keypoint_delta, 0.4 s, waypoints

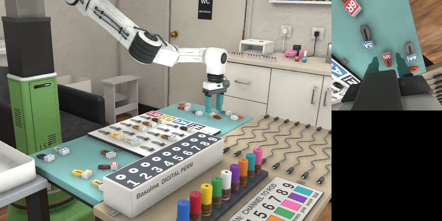R 215 459 1435, 0 100 0, 84 -1 54, 50. Base. Camera 494, 1 31 95, 100 -2 0

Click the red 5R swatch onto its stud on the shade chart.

R499504500500501500500501499 B500500500
